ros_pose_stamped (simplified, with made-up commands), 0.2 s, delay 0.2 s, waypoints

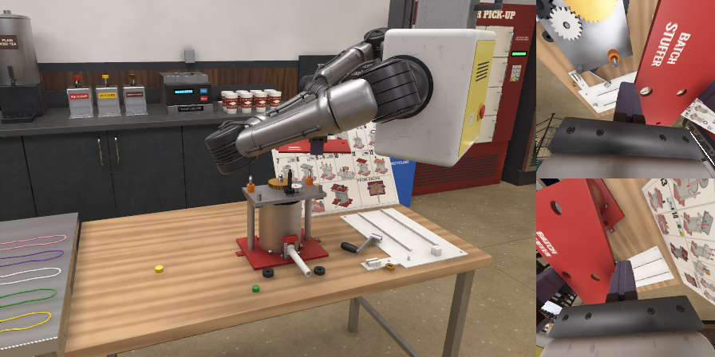R 412 -159 311, -11 19 -98, 48 -85 -22, 0. L 327 -37 310, 11 -20 -97, 49 -84 23, 0. Base. Camera -228 1032 631, 53 -78 -33, -82 -57 1
right_pose: {position: {x: 0.4124, y: -0.1587, z: 0.3112}, orientation: {x: -0.961, y: -0.254, z: 0.028, w: 0.106}}
right_gripper: {position: 0.0000}
left_pose: {position: {x: 0.3269, y: -0.0366, z: 0.3099}, orientation: {x: 0.959, y: 0.258, z: 0.028, w: 0.111}}
left_gripper: {position: 0.0000}
base: {forward: 0.0000, left: 0.0000, turn_left: 0.000}

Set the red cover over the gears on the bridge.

right_pose: {position: {x: 0.4084, y: -0.1533, z: 0.3112}, orientation: {x: -0.962, y: -0.247, z: 0.029, w: 0.115}}
left_pose: {position: {x: 0.3299, y: -0.0409, z: 0.3116}, orientation: {x: 0.960, y: 0.249, z: 0.032, w: 0.123}}
base: {forward: 0.0000, left: 0.0000, turn_left: 0.058}
